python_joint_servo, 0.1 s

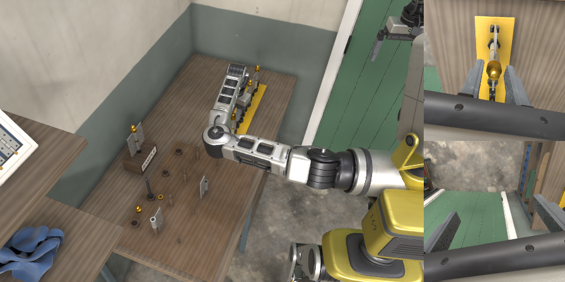R joints 151 -1 -126 60 -23 101 -134, 403 -4 478, 0 0 -100, 0 100 0, 110. L joints 63 73 -56 87 -98 98 165, 431 467 151, 0 0 -100, 45 89 0, 31. Torso joints 426. Base. Camera -503 453 1082, 65 7 -76, 11 -99 0
right.servo_j([2.640, -0.021, -2.204, 1.042, -0.394, 1.755, -2.340])
right.gripper.move(0.110)
left.servo_j([1.106, 1.277, -0.983, 1.520, -1.713, 1.704, 2.874])
left.gripper.move(0.031)
torso.move(0.426)
base.move(0.000, 0.000, 0.000)

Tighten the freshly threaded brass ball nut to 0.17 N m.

left.servo_j([1.106, 1.277, -0.982, 1.520, -1.713, 1.704, 2.879])
